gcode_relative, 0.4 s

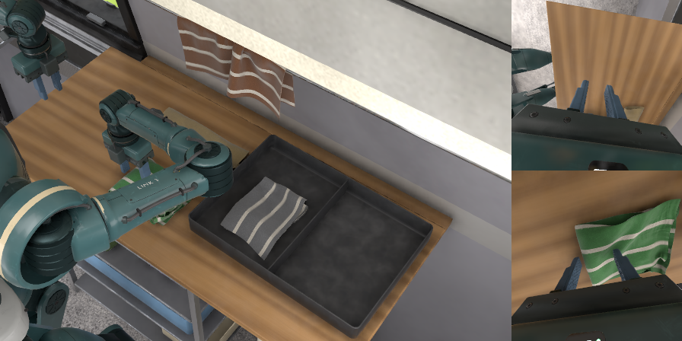R 392 -44 28, 0 -7 -100, -1 -100 7, 59. L 388 198 158, 1 0 -100, 100 -9 1, 30. Base. Camera -254 -878 1290, 50 38 -78, 60 -80 0

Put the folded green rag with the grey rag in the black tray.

T1 G91 G1 X0.2 Y-0.6 Z-8.6 A-0.3 B-0.1 C0.0 S58.9
